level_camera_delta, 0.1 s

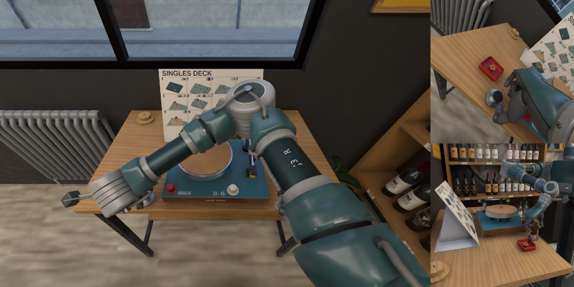R -230 501 267, 1 100 1, -19 0 98, 28, tips 16 17 106, 16 77 108, 7 43 74, -10 40 66, -22 39 59. Base. Camera 1344, 0 71 70, 100 0 0

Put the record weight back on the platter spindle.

R501517501500500500493t501505500i501495500m500500499r500500500l500500500 B500500500
